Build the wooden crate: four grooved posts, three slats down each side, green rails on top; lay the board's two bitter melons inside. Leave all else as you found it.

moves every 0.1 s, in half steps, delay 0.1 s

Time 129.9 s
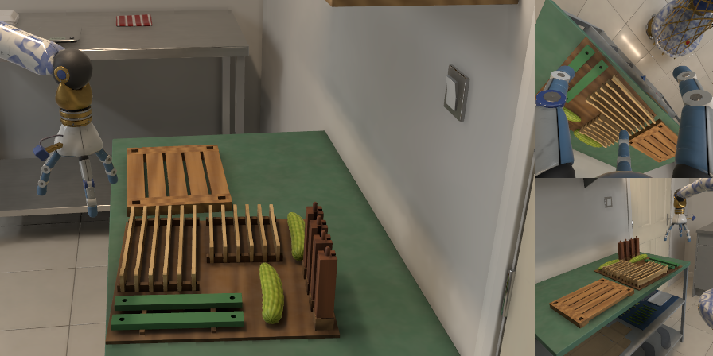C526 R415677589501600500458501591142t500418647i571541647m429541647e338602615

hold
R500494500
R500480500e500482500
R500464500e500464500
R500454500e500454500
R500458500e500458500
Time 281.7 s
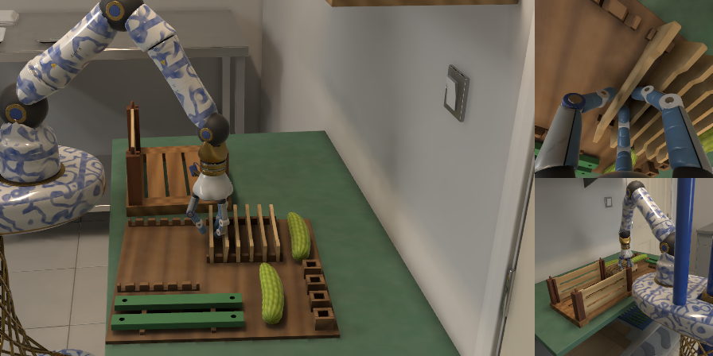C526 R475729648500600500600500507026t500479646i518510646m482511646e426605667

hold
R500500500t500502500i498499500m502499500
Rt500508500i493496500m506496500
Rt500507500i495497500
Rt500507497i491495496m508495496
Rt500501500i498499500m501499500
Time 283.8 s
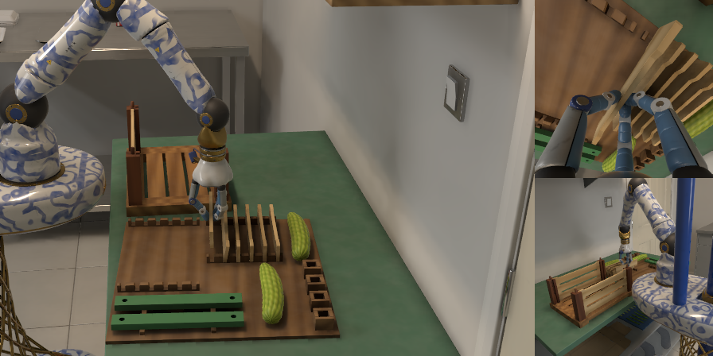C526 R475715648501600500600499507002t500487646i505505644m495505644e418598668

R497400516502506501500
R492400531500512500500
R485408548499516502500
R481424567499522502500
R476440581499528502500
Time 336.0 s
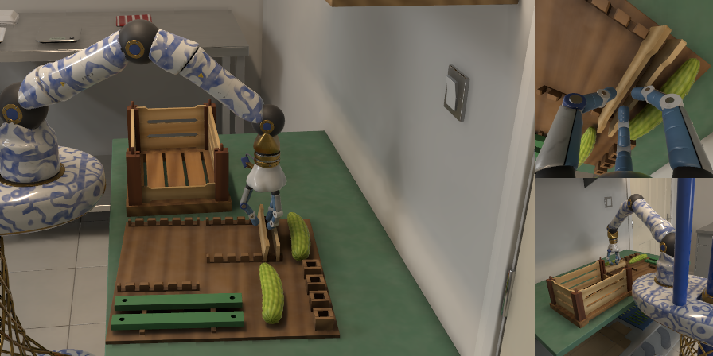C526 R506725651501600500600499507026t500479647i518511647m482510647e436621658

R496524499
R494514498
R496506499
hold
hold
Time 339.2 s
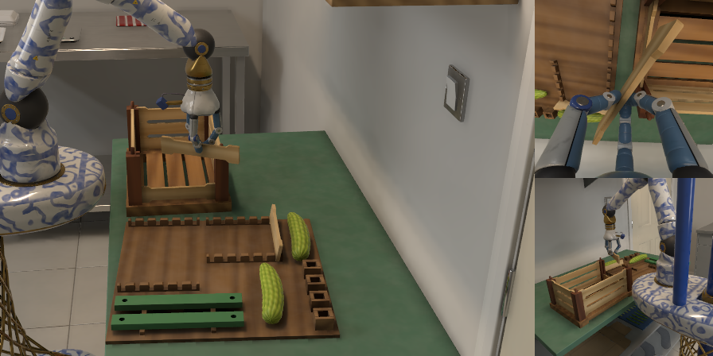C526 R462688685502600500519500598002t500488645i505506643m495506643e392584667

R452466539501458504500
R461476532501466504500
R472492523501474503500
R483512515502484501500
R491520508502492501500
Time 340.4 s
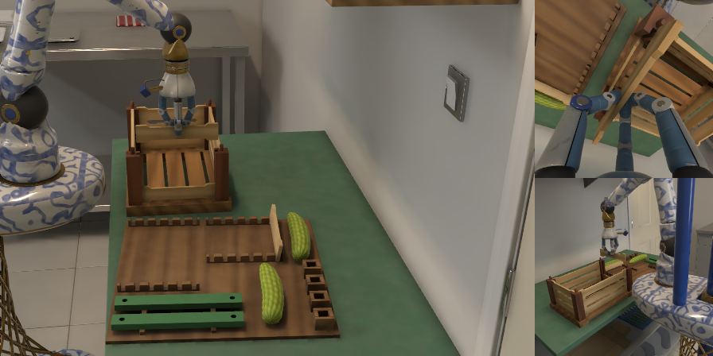C526 R451685694500600501485499599002t500488645i505506643m495506643e385582670

R497524501
R497528501496498499500
R498526499
R498520499
R502514501
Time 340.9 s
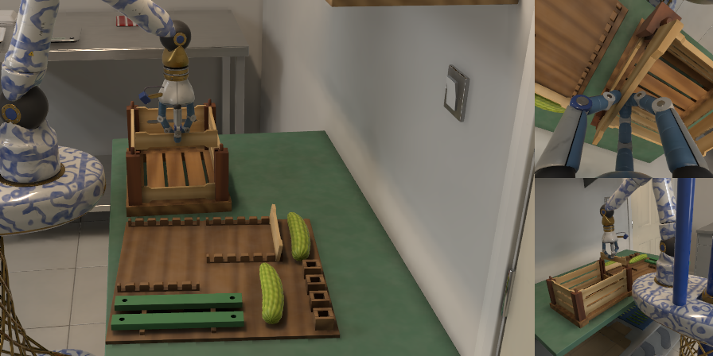C526 R450691694500600498484502599002t500488645i505506643m495506643e389583670

R500512500
R500514500
R500516500
R500516500
R500510500
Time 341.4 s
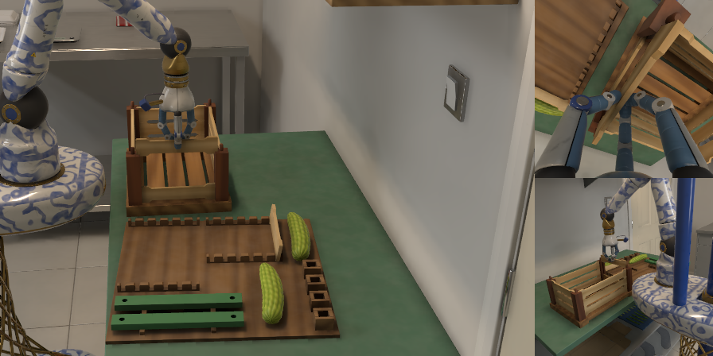C526 R451695694500600498484502599002t500488645i505506643m495506643e391584669

hold
hold
hold
R500522500
R500544500
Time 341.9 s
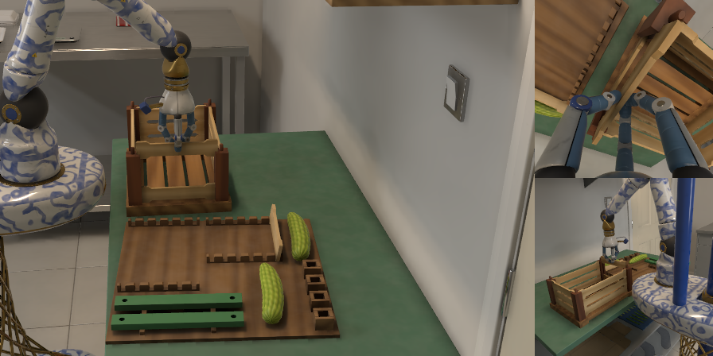C526 R450697694500600498484502599002t500488645i505506643m495506643e393584669

R500560500
R499566497
R498558499
R500542500
R500528500
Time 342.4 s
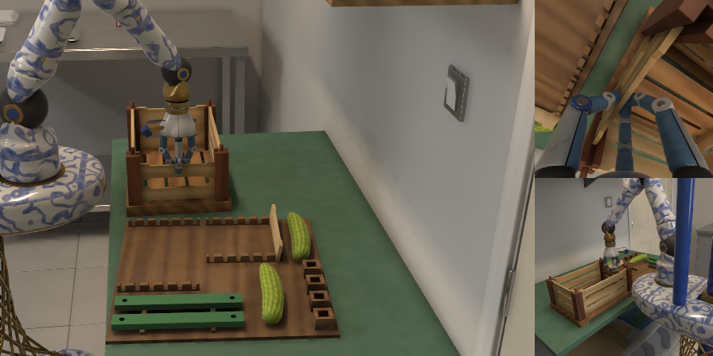C526 R451713694500600498484502599002t500488645i505506643m495506643e404589669

R501518498
R500510500
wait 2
Rt500517490i483488487m516488487
Rt500506497i494496496m506496496
Rt500499500i501500500m499500500
Rt500499500i501501500m499501500
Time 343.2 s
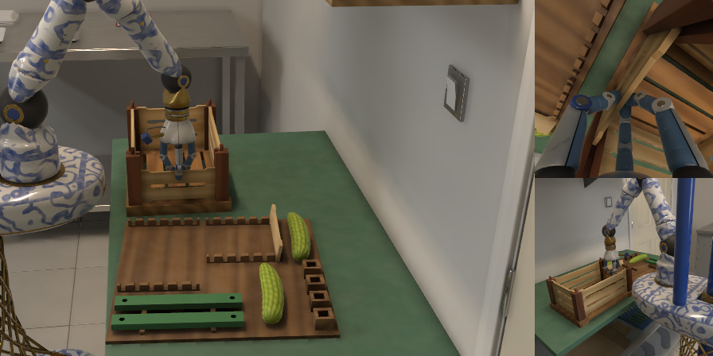C526 R451715694501600498484502599004t500487646i506506643m494506643e406590669

Rt500499500i501501500m499501500
Rt500498500i501501500m499501500
Rt500495499i505502500m496502500
Rt500494500i508502501m493502501
Rt500496500i508502502m492502502
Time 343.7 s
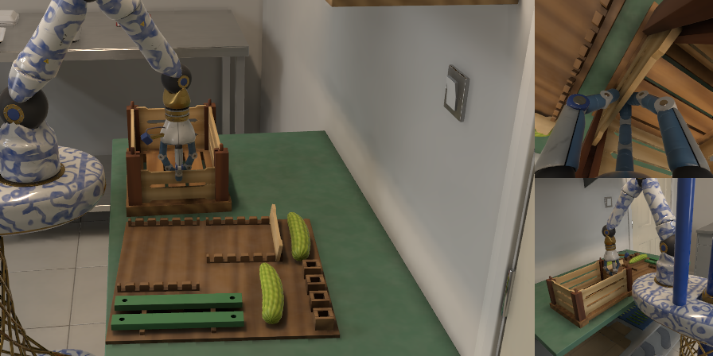C526 R451715694500600498484502599012t500482645i509508644m491508643e406590669

Rt500498501i506502502m493502502
R500496500i504501502m495501502
R500480500
R500460500
R503442499500502500500i501500500
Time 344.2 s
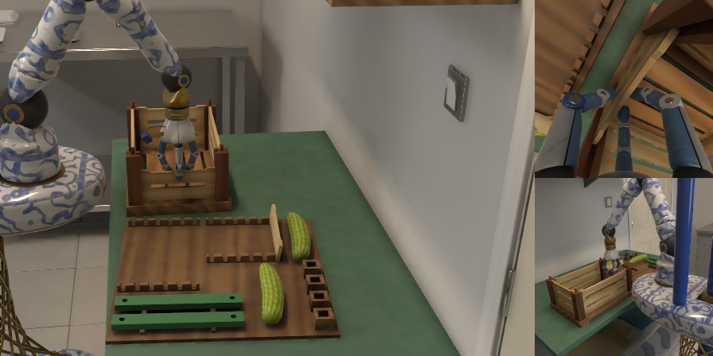C526 R451712694501600498484502599025t500479646i517510646m482510646e403588669

R508434494500506500500
R521434486500516500500
R536442474500528500500
R551466464502538501500
R561492459502546501500
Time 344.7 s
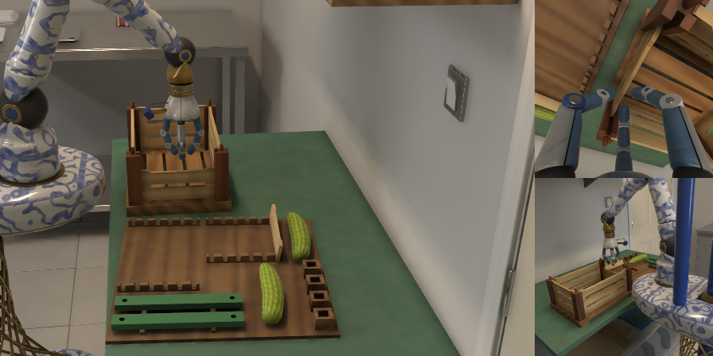C526 R456696690501600498500502600025t500479646i518510646m482510646e396586668

R567510454500550500500
R568522452498552499500e555528480
R572528452499556497500
R576532446501560498500
R575532448501558498500
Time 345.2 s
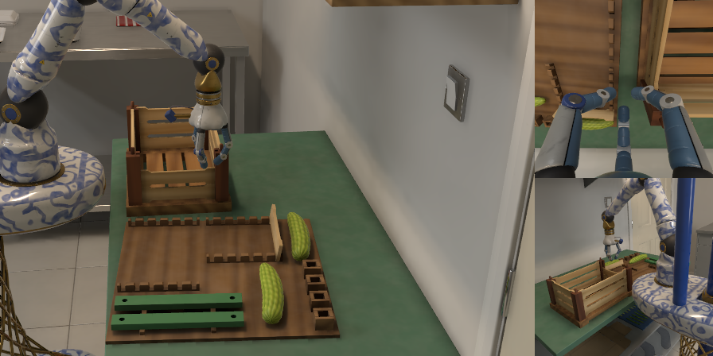C526 R474701677500600499547501589025t500479646i518510646m482510646e411594663

R578532447499558497500
R578532447499560497500
R576532446499560497500
R578532447499560497500
R577532449501558498500
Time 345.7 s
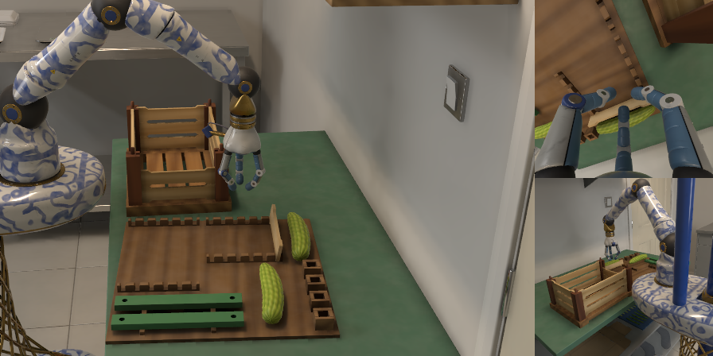C526 R493708664499600499583501556025t500479646i518510646m482510646e424604661

R567528454499552497500
R559524458499546497500
R548518467499536497500
R534514477499526496500
R517508486499514497500
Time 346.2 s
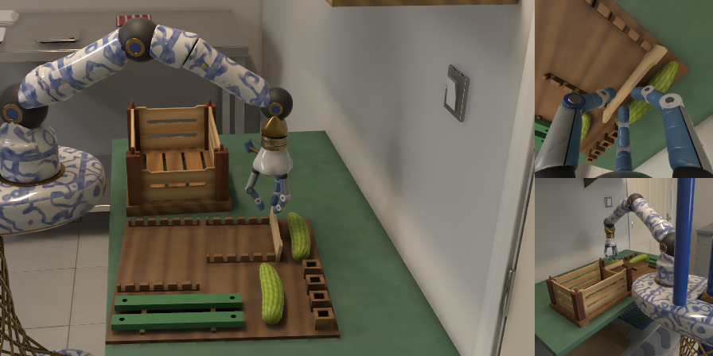C526 R511715652499600500599501511025t500479646i518510646m482510646e437622658

R506502495501504498500
hold
hold
hold
hold
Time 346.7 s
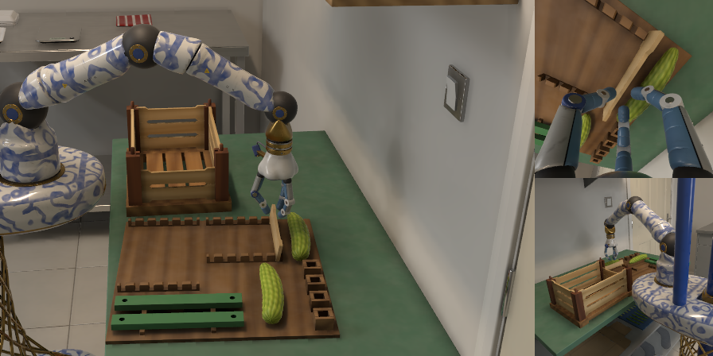C526 R512716651500600500600500507025t500479646i518510646m482510646e437623658

hold
R504516501
R506534502
R506542500
R504538499
R502532501
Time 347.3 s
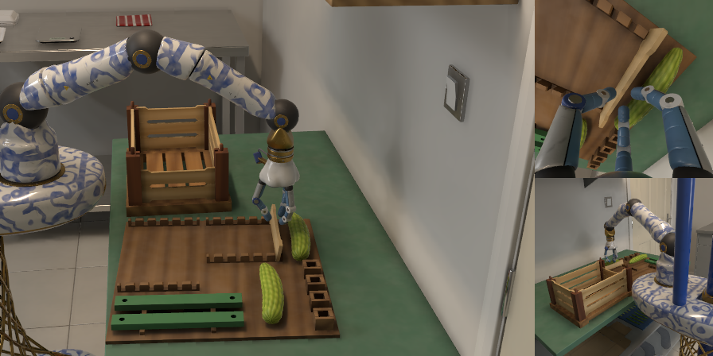C526 R513723651500600500600500508025t500479646i518510646m482510646e440628658

R497530501
R496522501
R496514499
R496508499
hold
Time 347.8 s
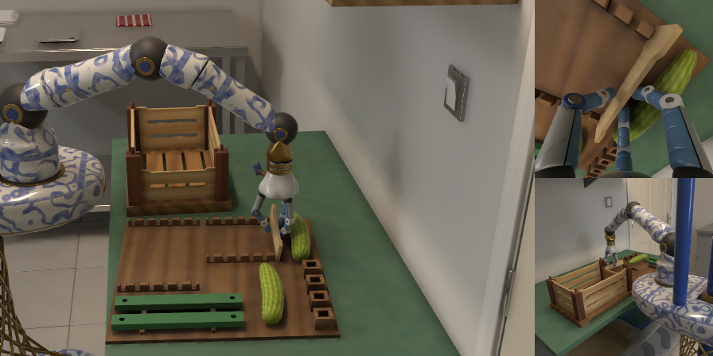C526 R513729651500600500600500508025t500479646i518510646m482510646e441630658

hold
hold
Rt500505500i496498500m504498500
Rt500511500i491495500m509495500
Rt500503499i496498499m504498499
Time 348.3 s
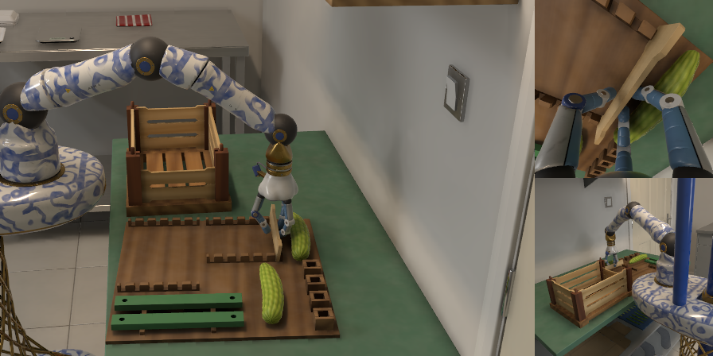C526 R513729651500600500600500508021t500481646i516509646m484509646e441630658

Rt500511495i485492492m514492492
Rt500519489i477486483m523486483
Rt500524486i474484479m526484479
R500498500t500523486i481486484m520486484
R500494500t500522487i479486483m521486483
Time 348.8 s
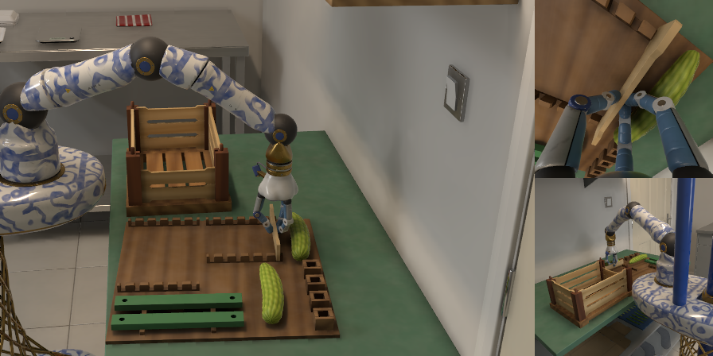C526 R513729651500600500600500508002t500487645i505505642m495505642e441630658

R500482500
R500466500
R495454503501496498500
R486452510500490500500
R473454519500480500500
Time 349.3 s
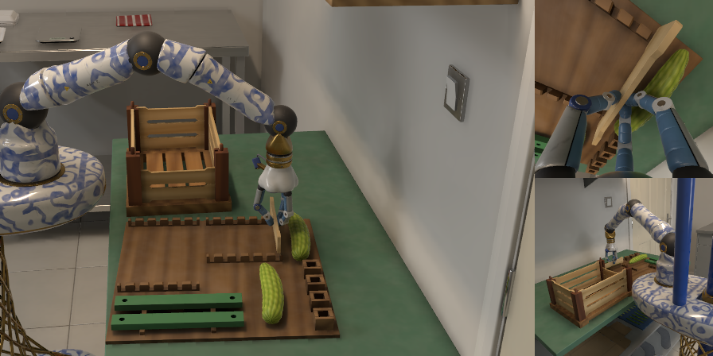C526 R512721651501600500600499510002t500487645i505506643m495506642e438624658

R462460526500470500500
R447460534500460500500
R433456546499450502500
R425450552499442502500
R420448554499438502500
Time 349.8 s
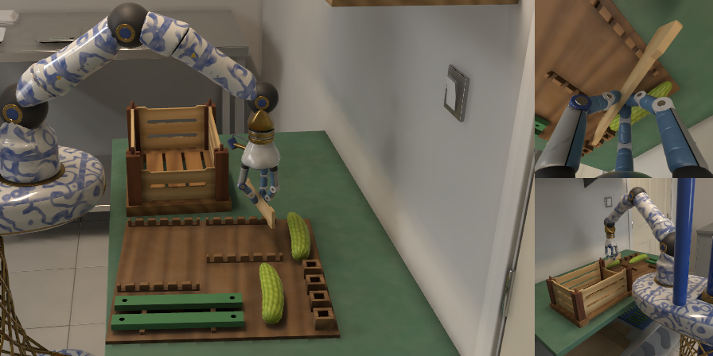C526 R499710661502600500590499544002t500487645i505506643m495506642e425606661

R417446556501438503500
R417446557501438503500
R419448556501438503500
R419446556501436503500
R419446556501436503500
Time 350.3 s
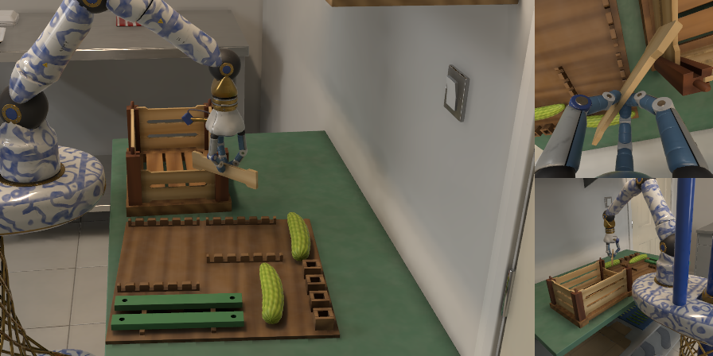C526 R477696676502600500552499586002t500487645i505506643m495506642e406590664

R420446554499438504500
R425450552499442504500
R433456546501448503500
R444466539501458503500
R456474532501466503500
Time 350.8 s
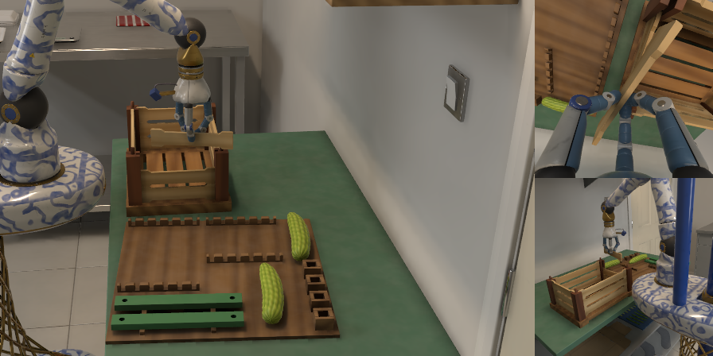C526 R457684689502600500502500600002t500487645i505506643m495506642e387582669

R469492524501474503500
R479514514501484503500
R489520509501492503500
hold
hold
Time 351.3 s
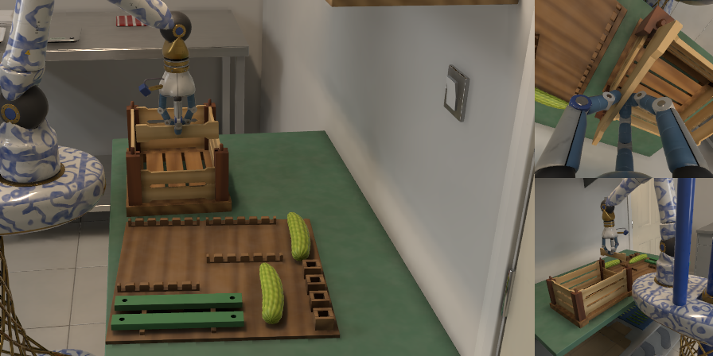C526 R451685694500600500485500599002t500487645i505506643m495506642e385582670

R501500498500500500500
R501500498
hold
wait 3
R497512501498500499500
R497522503497500501500
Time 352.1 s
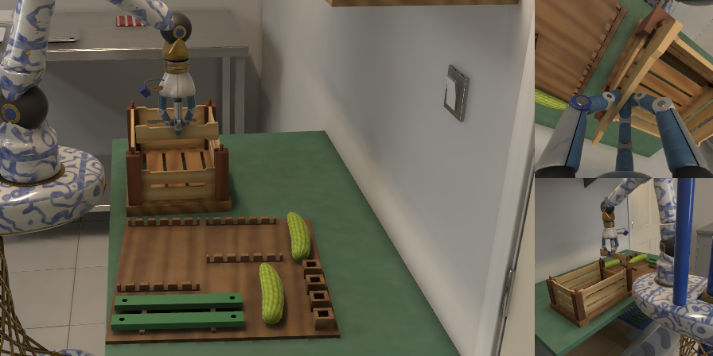C526 R451685694500600500485500599002t500487645i505506643m495506642e385582670

R497528503497500501500
R499526502
R498520499
R501514498
R500514500
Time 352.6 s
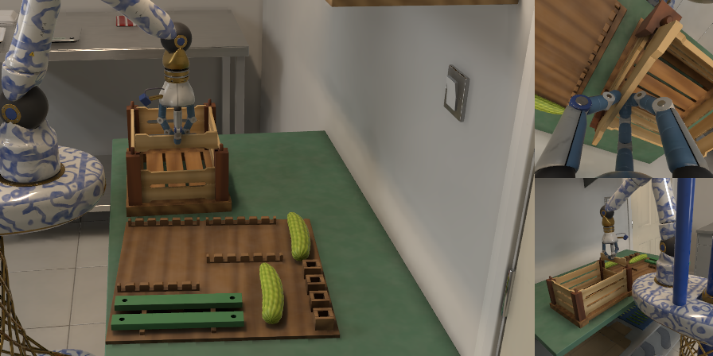C526 R450691694499600499485501599002t500487645i505506643m495506642e389583670

R500514500
R500516500
R500516500
R500510500
hold
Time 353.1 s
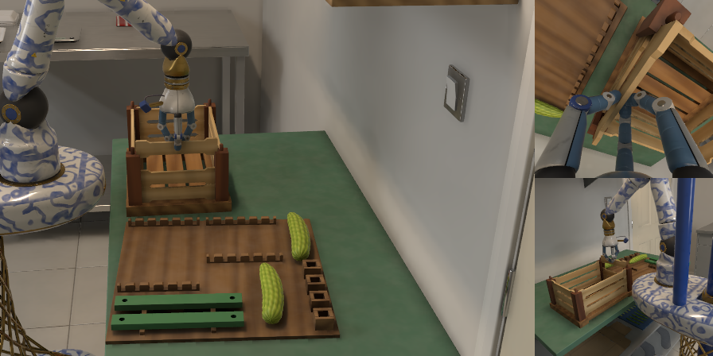C526 R450696694499600499485501599002t500487645i505506643m495506642e392584669

hold
R500516500
R500530500
R500532500
R500526500
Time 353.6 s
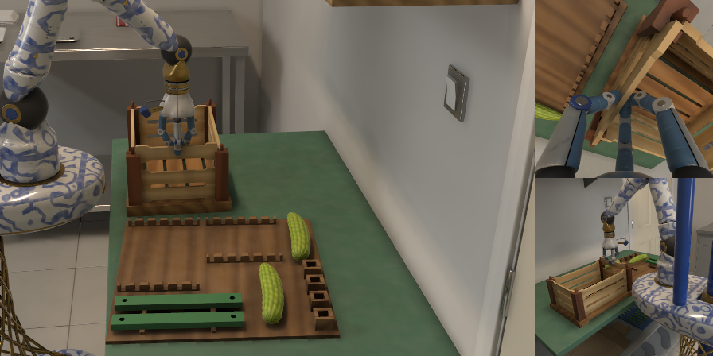C526 R451700694499600499485501599002t500487645i505506643m495506642e395585669

R500520500
R500514500
hold
hold
hold
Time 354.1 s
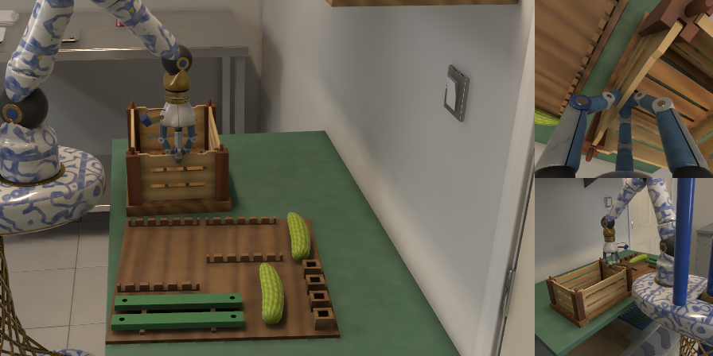C526 R451704694500600499485501599002t500487645i505506643m495506642e398586669

R500500500t500516491i484489488m516489488
Rt500506497i494496496m506496496
Rt500499500i501500500m499500500
Rt500499500i501501500m499501500
Rt500499500i501501500m499501500
Rt500498500i501501500m499501500
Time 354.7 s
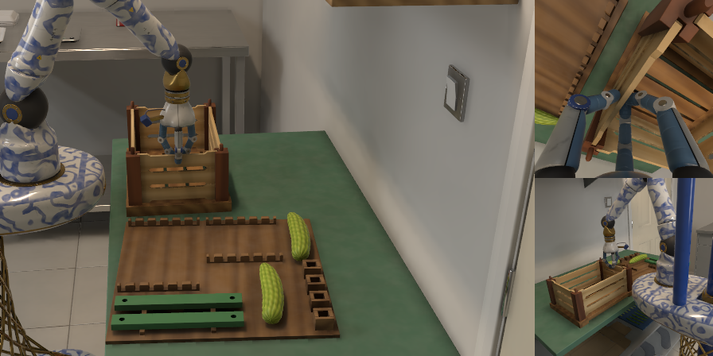C526 R451704694500600499485501599007t500485646i507507643m493507643e398586669

Rt500494500i506503501m494502501
Rt500486500i513506502m487506502
Rt500483501i519509503m481509503
Rt500484500i520509502m481510502
Rt500490500m486507501
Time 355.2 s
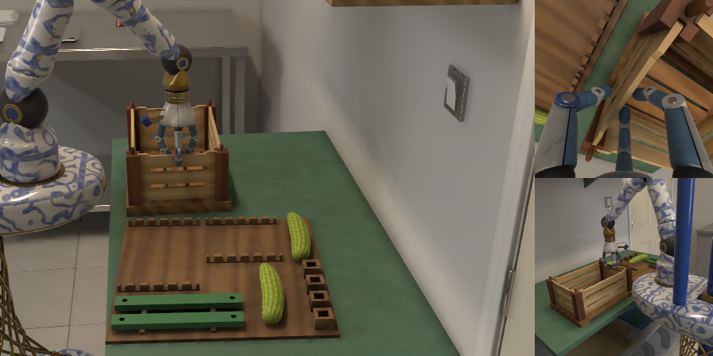C526 R451704694500600499485501599044t500467646i525515646m476515646e398586669

Rt500495500
hold
Ri502501500
R500496500
R500480500
R501460498
